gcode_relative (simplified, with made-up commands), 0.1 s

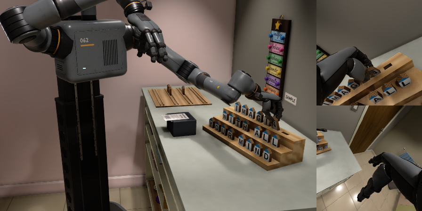R 504 -20 1240, 0 0 -100, 100 0 0, 96, tips 17 -13 122, 29 106 123, 6 107 125, -18 107 121. L 671 465 960, 14 23 -96, -26 -93 -26, 7, tips 17 -35 123, 25 -59 124, 6 -58 124, -13 -42 56. Base. Camera 1326 -637 1400, -75 59 -30, 62 78 -1

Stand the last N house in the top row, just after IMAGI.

T2 G91 G1 X2.6 Y3.5 Z-2.1 A-3.1 B2.2 C-0.2 S0.0
